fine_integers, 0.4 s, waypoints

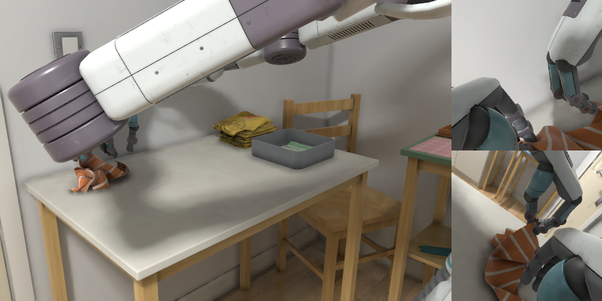R 882 43 68, 0 0 -100, 8 100 0, 38, tips 21 29 153, 30 88 155, 6 88 155. L 857 189 90, 11 0 -99, -99 1 -11, 0, tips 21 -51 151, 30 -67 154, 6 -66 152. Camera -117 753 439, 61 -73 -30, -77 -64 0
88203,4264,6806,-1331,-31363,-11,3844,2109,2899,15286,3031,8759,15486,564,8806,15465,85704,18862,9048,-21587,21741,-1131,0,2149,-5100,15136,3015,-6683,15419,611,-6595,15234

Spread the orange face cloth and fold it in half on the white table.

88311,4659,6455,-1325,-31383,38,3767,2095,2946,15289,3025,8675,15481,570,8721,15457,85666,18857,9120,-21561,21711,-1171,0,2341,-6193,14736,2954,-5803,15094,614,-6523,15208
